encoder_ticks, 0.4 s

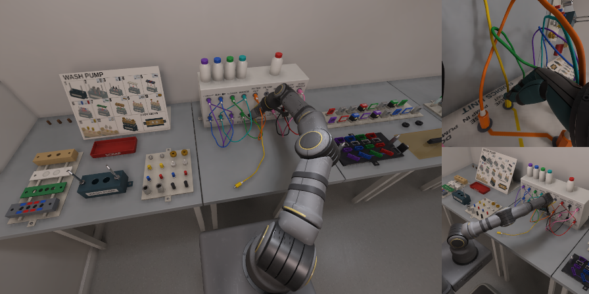R joints 43 70 53 51 -14 57 -140, 661 -132 79, 68 -12 -73, -19 92 -34, 0, tips 21 33 105, 15 46 106, 5 37 55. Torso joints 569. Base. Head -10 51. Camera 11 145 675, 62 -11 -77, -17 -98 0
2541,2840,2650,2623,1883,2695,458,0,21,33,105,15,46,106,5,37,55,569,0,0,2048,1934,2628

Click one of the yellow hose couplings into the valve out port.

2567,2824,2655,2684,1886,2657,456,0,14,43,102,15,35,103,5,37,55,568,0,0,2048,1934,2627
